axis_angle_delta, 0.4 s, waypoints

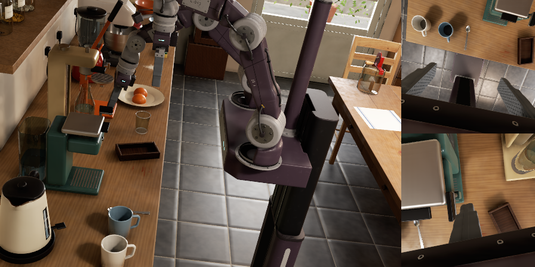R 558 -158 288, 26 3 -97, 11 -99 0, 0. L 401 72 534, 0 0 -100, 0 -100 0, 110. Camera 378 1470 1148, -9 -86 -49, -99 1 16

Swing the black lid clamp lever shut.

right position: -0.3 2.7 0.0; rotation: 0.04 0.16 -0.99 0.5
left position: 0.1 0.0 0.0
